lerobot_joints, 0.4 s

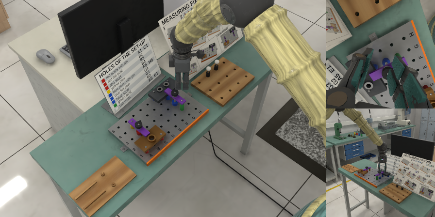R joints 123 2 -14 87 18 -38 111, 822 -373 130, 0 0 -100, -71 70 0, 40. Torso joints 768. Camera 166 344 1212, 45 -42 -79, -71 -71 -3
{"j1.pos": 123.0, "j2.pos": 2.3, "j3.pos": -14.4, "j4.pos": 87.1, "j5.pos": 17.6, "j6.pos": -38.0, "j7.pos": 110.7, "grip.pos": 35, "t1.pos": 767.7}

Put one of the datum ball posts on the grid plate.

{"j1.pos": 121.2, "j2.pos": 11.0, "j3.pos": -15.7, "j4.pos": 81.2, "j5.pos": 12.1, "j6.pos": -40.6, "j7.pos": 99.2, "grip.pos": 30, "t1.pos": 767.2}
